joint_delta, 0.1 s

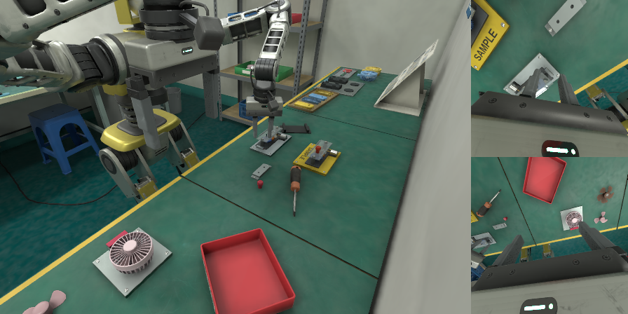R joints 119 49 -94 88 -71 108 -136, 452 -273 315, 0 0 -100, -7 -100 0, 110. L joints 110 38 -121 118 -84 67 -164, 374 141 81, 0 0 -100, -85 -53 0, 36. Torso joints 375. Base. Camera 709 -515 485, -46 68 -56, 83 55 -1

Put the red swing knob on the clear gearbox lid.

L479411521421528496572500
